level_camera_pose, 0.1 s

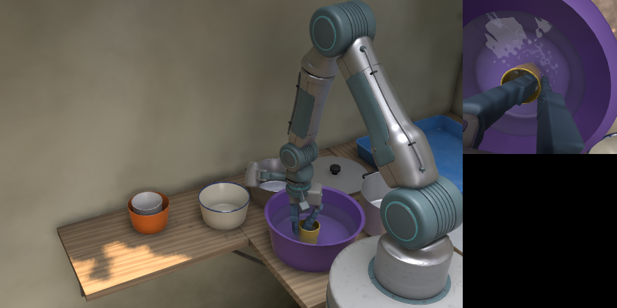R 184 1026 1265, 6 100 -1, -98 6 21, 6. Base. Camera 1906, 0 52 85, 100 0 0
R546756566506600499402506521006 B500500500

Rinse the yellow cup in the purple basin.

R555756567506600498402506521000
